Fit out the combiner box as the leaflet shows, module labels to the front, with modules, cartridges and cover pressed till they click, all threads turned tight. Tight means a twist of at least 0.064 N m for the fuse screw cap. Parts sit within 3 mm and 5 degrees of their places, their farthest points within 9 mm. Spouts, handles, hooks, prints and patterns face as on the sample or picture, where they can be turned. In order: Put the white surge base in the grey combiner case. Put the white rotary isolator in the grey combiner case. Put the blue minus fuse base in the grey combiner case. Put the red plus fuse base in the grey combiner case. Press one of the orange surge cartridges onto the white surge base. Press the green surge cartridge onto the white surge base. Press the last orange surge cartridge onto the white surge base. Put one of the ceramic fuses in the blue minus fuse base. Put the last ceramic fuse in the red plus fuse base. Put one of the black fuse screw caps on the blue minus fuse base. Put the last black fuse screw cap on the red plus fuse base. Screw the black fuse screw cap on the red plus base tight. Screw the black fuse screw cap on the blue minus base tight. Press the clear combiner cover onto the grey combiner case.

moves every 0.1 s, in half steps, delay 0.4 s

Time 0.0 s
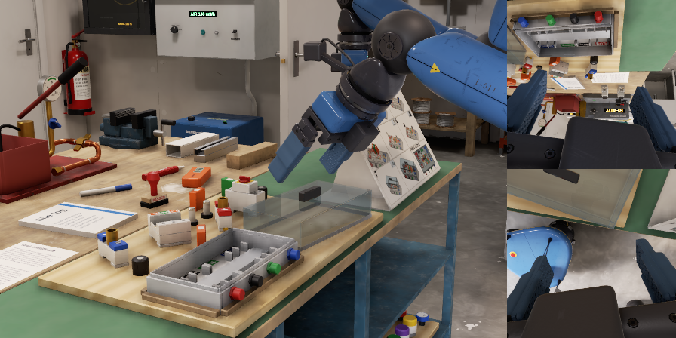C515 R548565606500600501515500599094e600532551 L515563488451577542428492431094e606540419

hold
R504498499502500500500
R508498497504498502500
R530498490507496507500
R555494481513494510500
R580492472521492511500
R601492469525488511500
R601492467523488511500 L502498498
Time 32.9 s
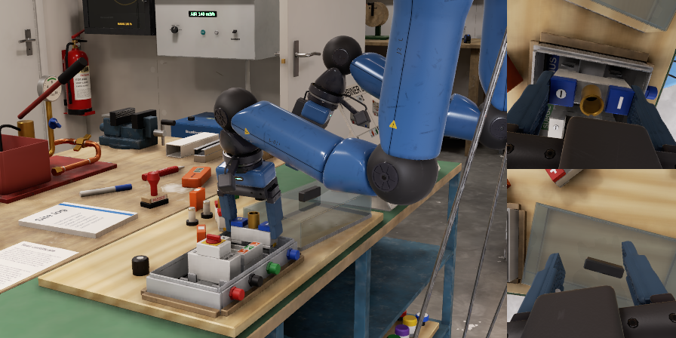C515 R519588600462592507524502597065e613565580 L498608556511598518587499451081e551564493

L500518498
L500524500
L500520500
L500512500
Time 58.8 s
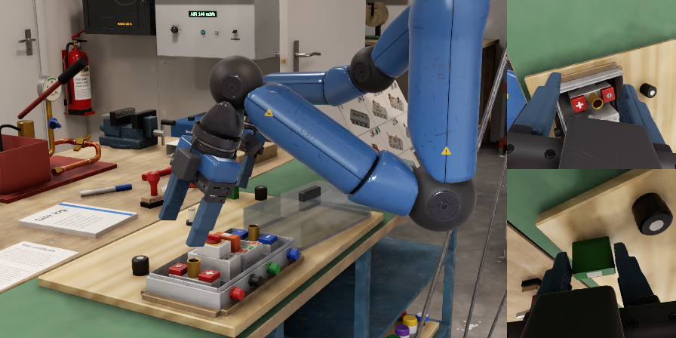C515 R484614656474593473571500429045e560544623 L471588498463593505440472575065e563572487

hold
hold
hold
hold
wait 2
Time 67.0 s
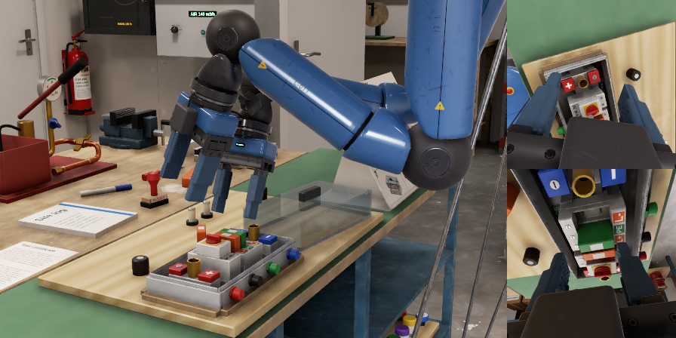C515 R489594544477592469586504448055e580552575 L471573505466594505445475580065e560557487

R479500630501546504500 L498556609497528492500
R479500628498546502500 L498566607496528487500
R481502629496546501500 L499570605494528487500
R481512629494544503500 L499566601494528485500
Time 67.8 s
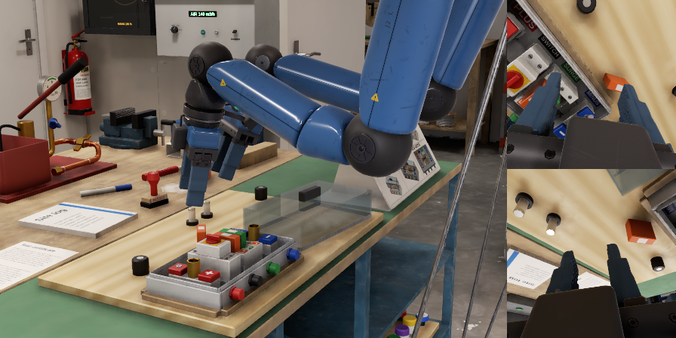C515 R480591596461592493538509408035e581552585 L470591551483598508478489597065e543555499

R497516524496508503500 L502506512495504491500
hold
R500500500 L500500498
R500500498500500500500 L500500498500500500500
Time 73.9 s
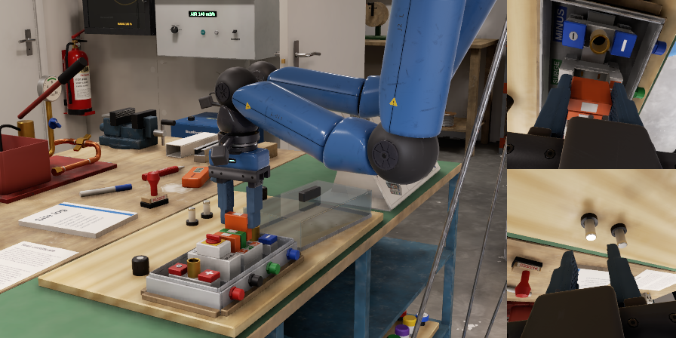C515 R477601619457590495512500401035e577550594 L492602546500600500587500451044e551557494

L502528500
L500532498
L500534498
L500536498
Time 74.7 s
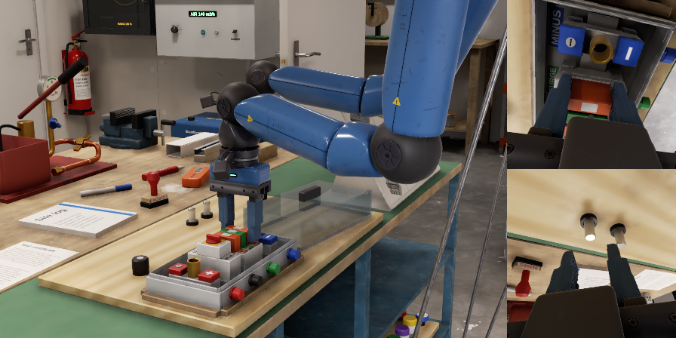C515 R478600618456590495512500401035e577550594 L492608546500600500587500452044e551557493

R492510501 L500526498
R488520500 L500514498
R480534501500502498500 L502506500500500500500
R476544499 L502502500
R478544497 L500500500
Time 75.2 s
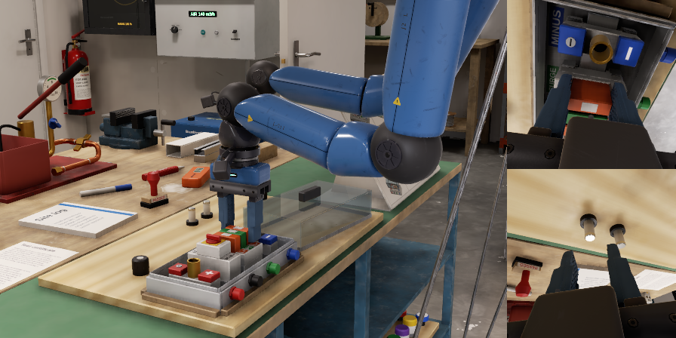C515 R478600618456590495512500401035e577550594 L492608546500600500587500452044e551557494

R484538498
R490522499
R496510498
R498504500
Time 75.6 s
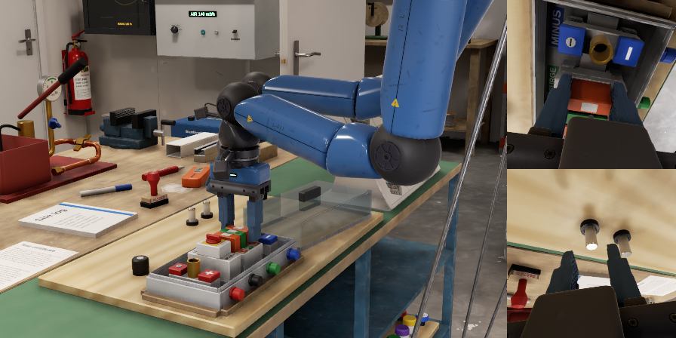C515 R475606619457590495511500401035e574548594 L492608546500600500587500452044e552557493

hold
R500500500
R500500500500500502465 L502500500500500500511
hold
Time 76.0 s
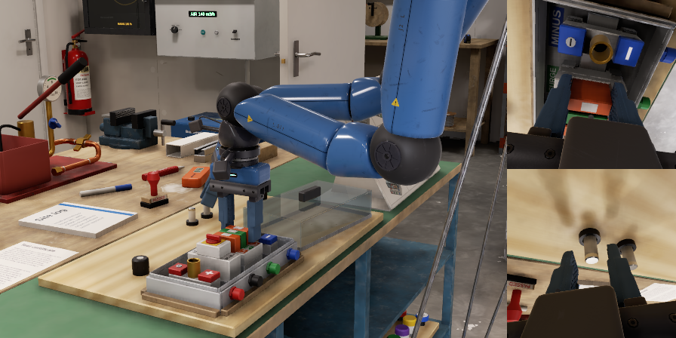C515 R471613618457590496511500401035e571547595 L492608546500600500587500452044e551557493

hold
hold
L500500500
hold
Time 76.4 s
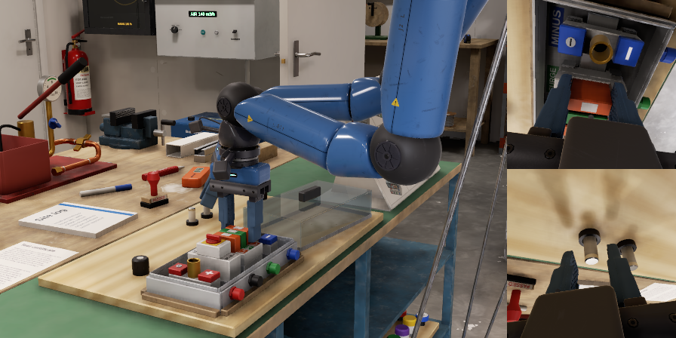C515 R471614618457590495511500401035e571547595 L492608546500600500587500452044e551557493

hold
hold
hold
hold
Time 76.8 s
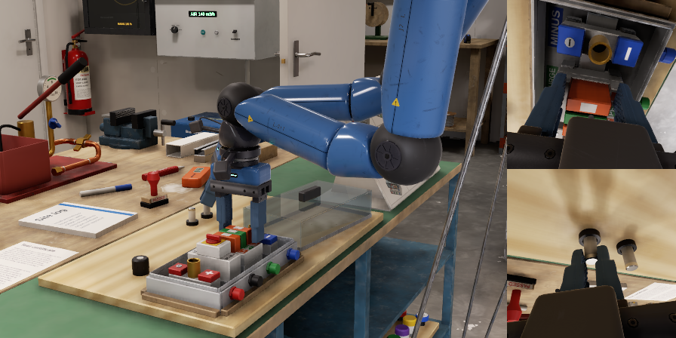C515 R471614618456590495511500401013e571547595 L492608546500600500587500452055e552557493

R500492498 L500490500
R503480494 L500474500
R509458481500496498500 L494446501502504502500
R515436464498492498500 L486422502503510506500
R524420439498488498500 L463424503506528513500
R533416416500482498500 L438440508508548519480
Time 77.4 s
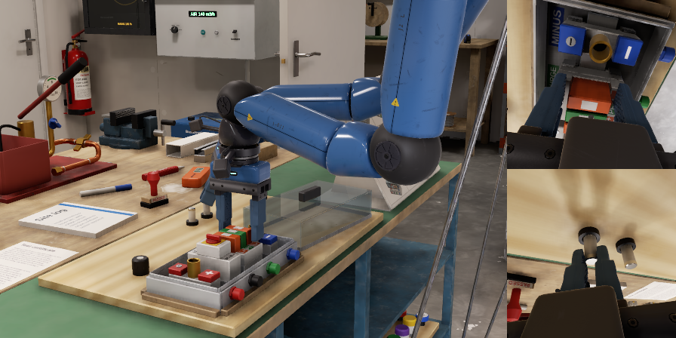C515 R471612618456590496511500401013e571547595 L492606546500600500587500452055e551557493

R539430400500478498500 L414466513507566527500
R542448392498476500500 L397488515504578531500
R542472391498476500500 L389498514498582534500
R542490391498476498500 L389500514493580537500
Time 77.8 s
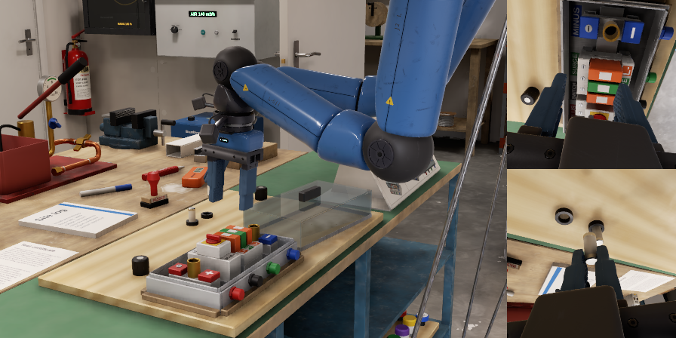C515 R475597608458590492518500402013e576549591 L486591547493600504578508438055e549557495

R544500391498476500500 L405498514492570533500
R544504393498476502500 L424498510492556529500
R541512402498480502500 L453498506495536520500
R535522418498482500500 L477500503497518510500
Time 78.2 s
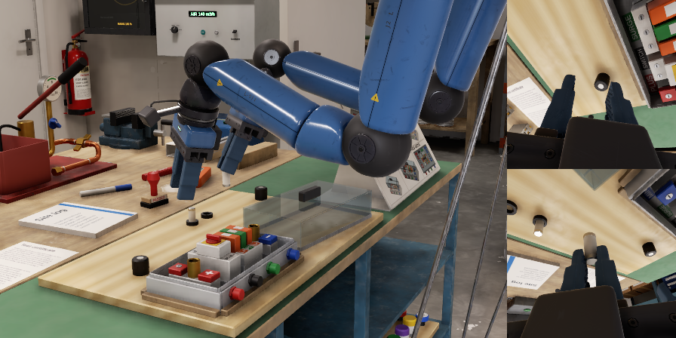C515 R485588584460590485535500406013e584553584 L463588550475596515527521406035e542555498

R524530441500486500500 L492500501499506506500
R515532464500492500500
R506522485
R501510496
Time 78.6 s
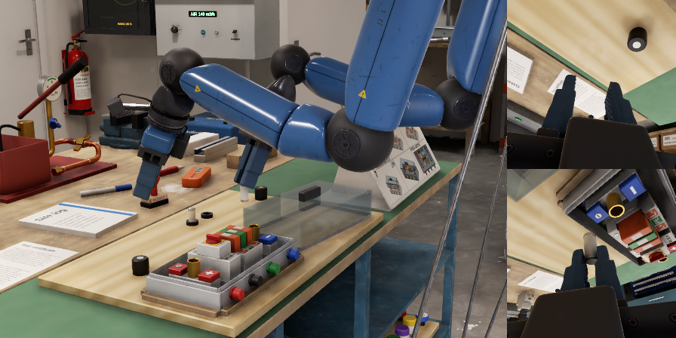C515 R494590562463590478550500413013e593555580 L449588552465591521488518402035e536554500

hold
hold
R502500500
hold
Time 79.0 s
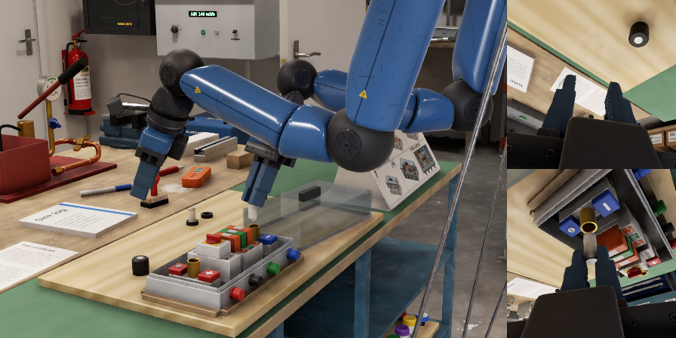C515 R497595555464590476554500416013e596556579 L449588552464591521487518402035e537554500

R500500500
hold
R500500500500500502500
R502502500500498502500
R502504500500498502500
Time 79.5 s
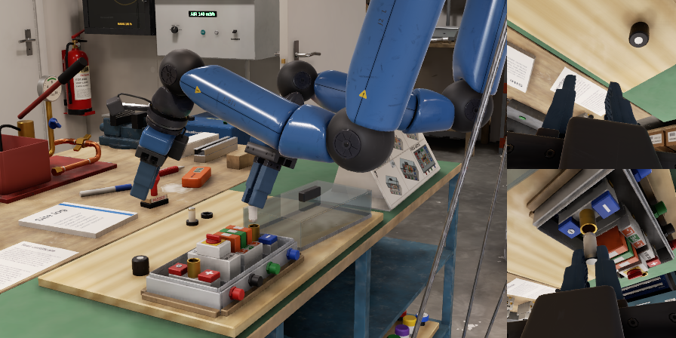C515 R497596555464590476554500416013e596556579 L449588552464591521487518402035e537554500

R502510500
R502514500
R500516500
R500512500
hold
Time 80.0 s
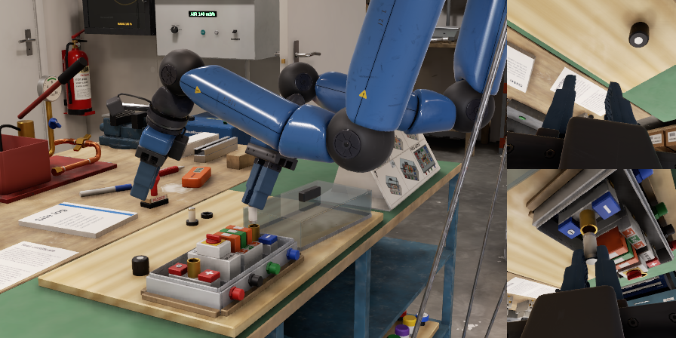C515 R497596555463590476555500416013e597556579 L449588552464591521487518402035e537554500

hold
hold
R500502500
R500508500
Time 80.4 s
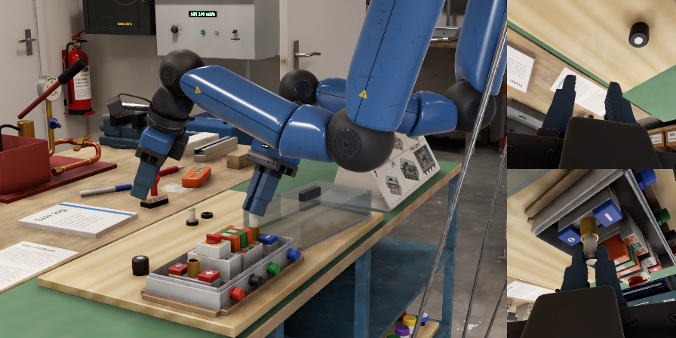C515 R497599555463590476555500416013e598556579 L449588552464591521487518402035e537554500

R500518500
R500524500
R500518500
R500510500
R500504500
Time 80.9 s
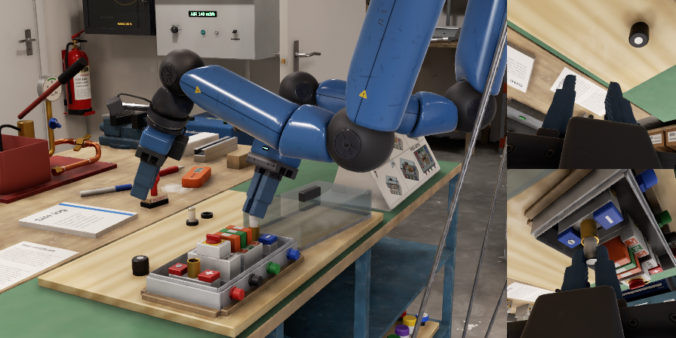C515 R497601555463590476555500416013e598556579 L449588552464591521487518402035e537554500

L500500500
hold
hold
R500502500500500500512
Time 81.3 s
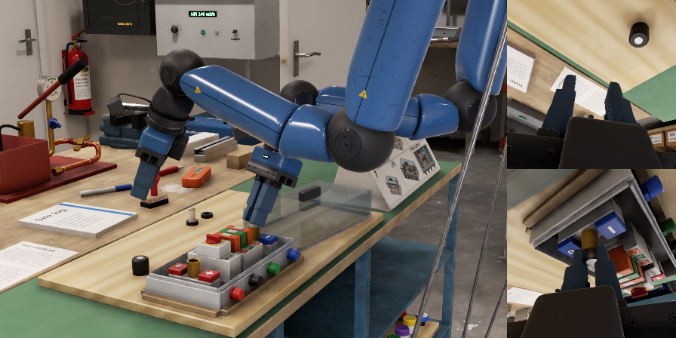C515 R497604555463590476555500416013e598556579 L449588552464591521487518402035e537554500

hold
hold
hold
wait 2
R500496500
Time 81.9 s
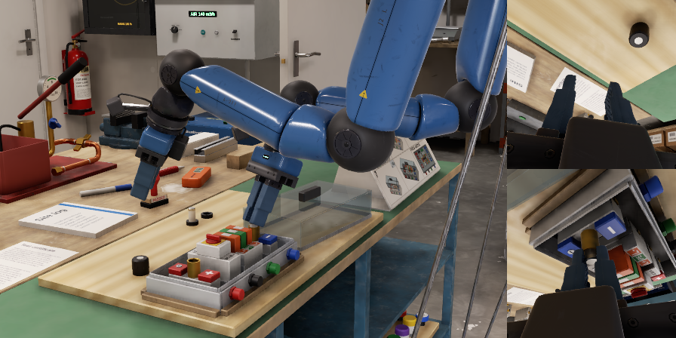C515 R497604555463590476555500416013e598556579 L449588552464591521487518402035e537554500

R500488500 L502500502
R499476504502500500500 L503500504500502500500
R500458518508496501500 L506500513498504500500
R502448534512492500500 L509500523498508500500
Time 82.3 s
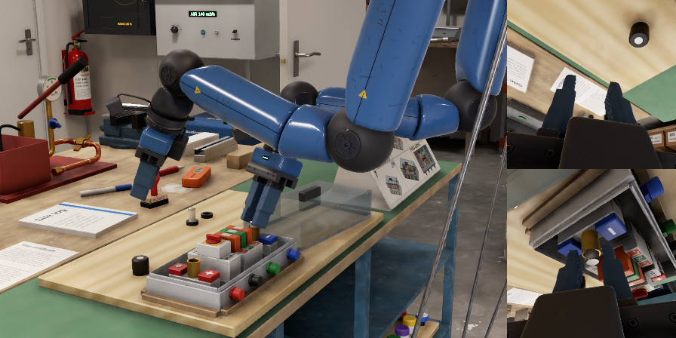C515 R497604555463590476555500416025e598556579 L449588552464591521487518402035e537554500

R502462565520484501500 L515498536498512502500
R502484595526474501524 L520498549498514504500
R503496615530468500500 L525498560496518503500
R502500625532466502500 L528498568496522503500
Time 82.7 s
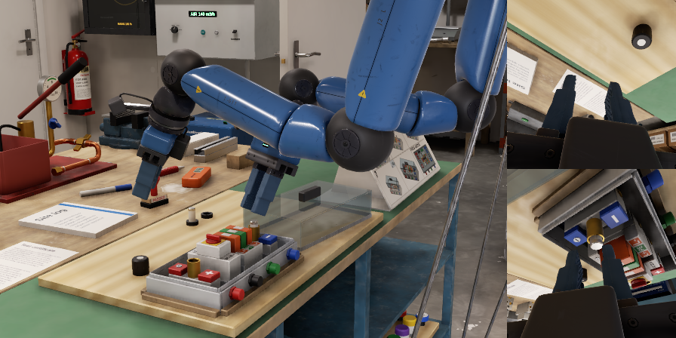C515 R497597558463590479557504418025e598556579 L450588554464591521485517403035e536554500

R502502627532464502500 L531500575496524503500
R503500630533462498500 L532504577496524503500
R503500630529462496500 L532512577495524505500
R504502628525462493500 L530522577495524505500
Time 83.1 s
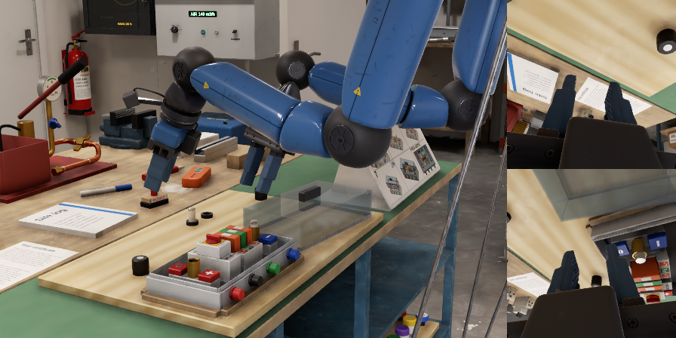C515 R497594580465593490572519433040e596556581 L454587566465591523472514405035e536553504

R504502628522462487500 L531530573495524505500
R504504626518462482500 L530534568495522505500
R504518624513460479500 L526536562495520505500
R507534618507460475500 L523532553498518504500
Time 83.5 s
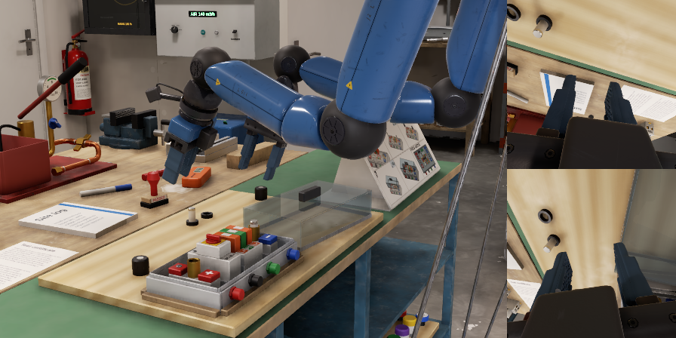C515 R498594605467595500586530458049e593555585 L460589581466590526457509410035e535552510

R509542600503466474500 L517524539498512504500
R508540578499474474500 L511518526498508504500
R506528547497484479500 L506510515
R503514521496492485500 L503504506500502500500
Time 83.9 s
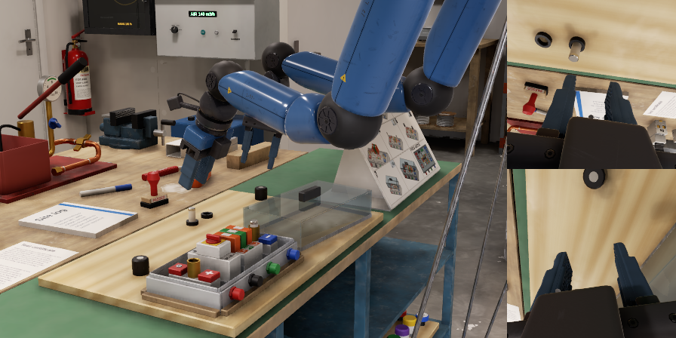C515 R499597636481598504598520493049e582551595 L467597597467590528441503420035e535549517

hold
hold
hold
R500500500500500500500
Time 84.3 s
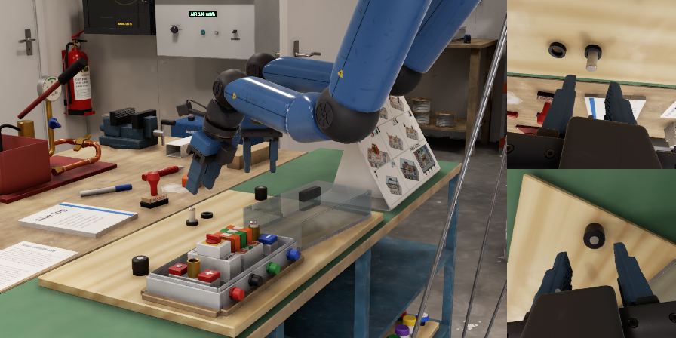C515 R501605651498600500599502510049e570543607 L469601603467590528437501423035e535548520

R500500500
hold
L498506502
L496516503500500502500
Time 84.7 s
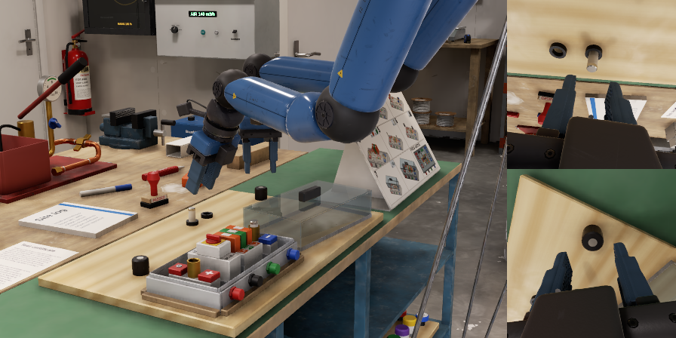C515 R501605651500600500599501511049e568541608 L469601603467590528436501423035e535548521

L489530509
L484544514
L482546514498500500500
L486536512
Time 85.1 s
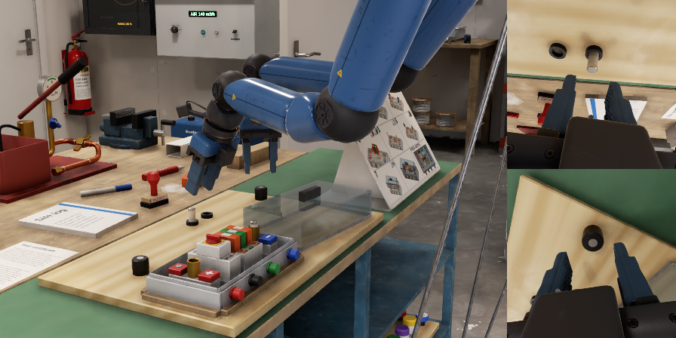C515 R501605651500600500599500511049e568541608 L469601603467590528436501423035e534548521

L491522507
L496510501
L500502500
hold
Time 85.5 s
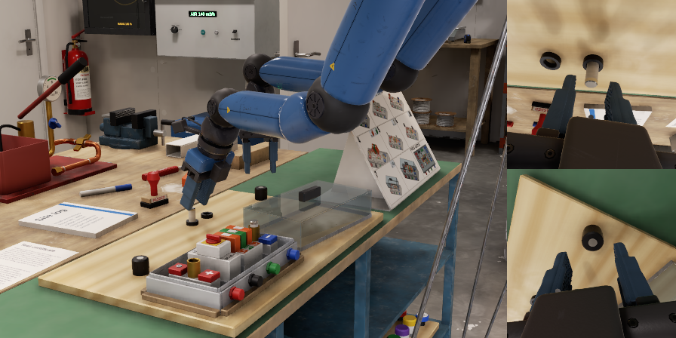C515 R501605651500600500599500511049e568541608 L466610606466590528436500423035e531545525

hold
L500500500500500500465
hold
hold
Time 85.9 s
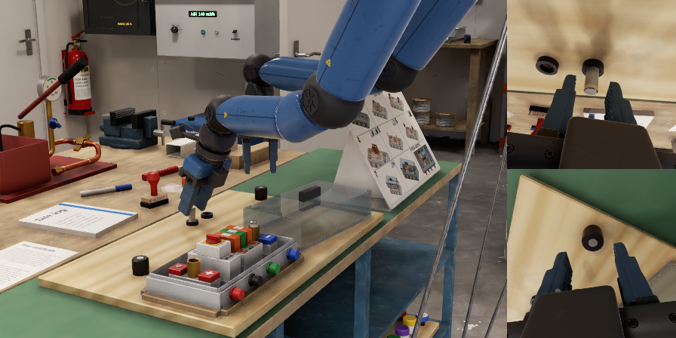C515 R501605651500600500599500511049e568541608 L465613607466590527436500423035e530544527

hold
hold
hold
hold
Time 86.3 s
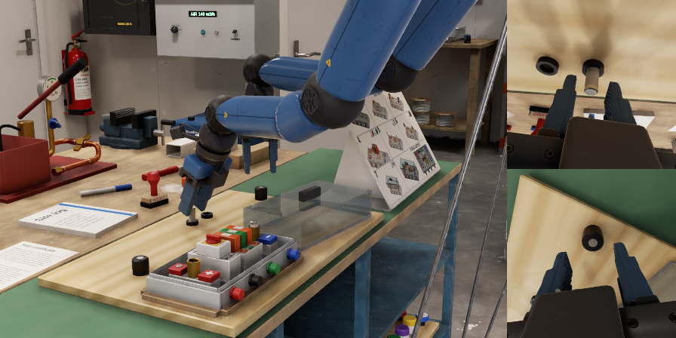C515 R501605651500600500599500511049e568541608 L465614607466590527436500423026e530544527

hold
L500490498
L501476492500498500500
L504450472500494500500
L505426448500490500500
L508412418500486498500
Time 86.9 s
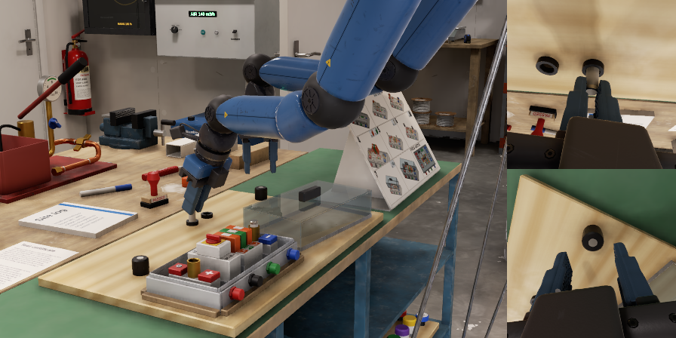C515 R501605651500600500599500511049e568541608 L465614607466590527436500423013e530544527

L510414392498480498500
L512436378498478498500
L512462373498476498500
L513484371498476500500
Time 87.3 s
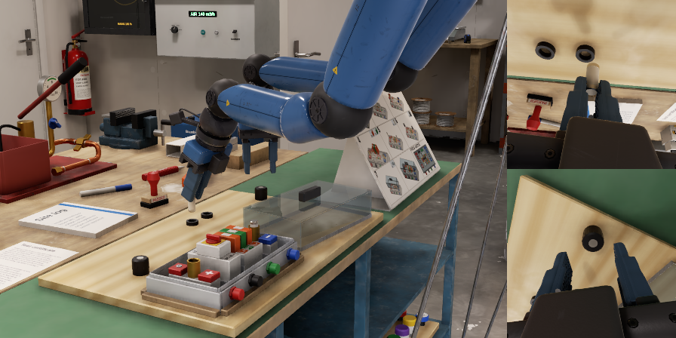C515 R501605651500600500599500511049e568541608 L465605603465590527439500421013e533547521

L513496371498476500500
L513502371498476500500
L512502373498474500500
L513502371500474500500
